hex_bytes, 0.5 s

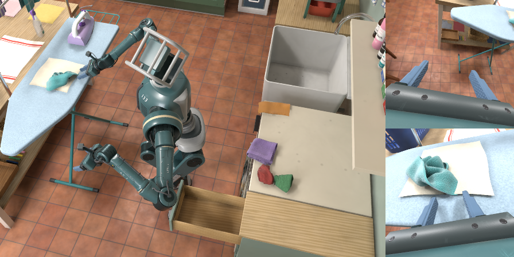R -649 1556 1618, -85 52 5, 5 0 100, 54. L -482 1409 918, -68 67 28, 39 0 92, 90. Base. Camera 2458, 0 79 61, 100 0 0

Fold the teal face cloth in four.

7DC8078168008008008178008008008008008002F4800800800
